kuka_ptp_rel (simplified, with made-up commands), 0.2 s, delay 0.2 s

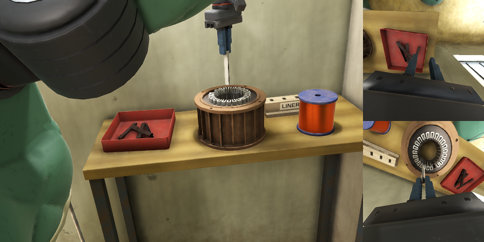R joints -50 131 37 107 110 -65 -7, 751 -359 259, 0 0 -100, -76 65 0, 10. L joints 100 31 -105 120 -88 77 -93, 616 6 208, 0 0 -100, 0 100 0, 30. Torso joints 858. Base. Camera -243 -417 492, 89 19 -42, 17 -98 -10

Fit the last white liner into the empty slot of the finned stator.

R: PTP_REL {A1 -0.42, A2 0.39, A3 0.11, A4 0.80, A5 -0.61, A6 0.59, A7 -0.65}
R: GRIP(7.3)
L: PTP_REL {A1 0.00, A2 -0.05, A3 0.00, A4 -0.03, A5 0.01, A6 0.01, A7 0.02}
